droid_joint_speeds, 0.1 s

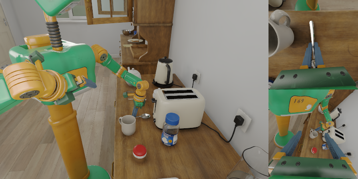R joints 86 45 -57 91 -39 98 -91, 282 -59 1162, -44 69 -57, 56 71 43, 80. L joints -16 47 3 108 -125 97 -119, 211 289 798, -18 -13 -98, -75 66 5, 7. Torso joints 834. Camera 692 -283 1419, -56 67 -49, 77 64 1

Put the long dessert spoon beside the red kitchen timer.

[0.00, 0.00, 0.00, 0.00, 0.00, 0.00, 0.00, 0.00, -0.16, 0.19, 0.35, 0.46, 0.36, 0.26, 0.22, 1.00, 0.000]
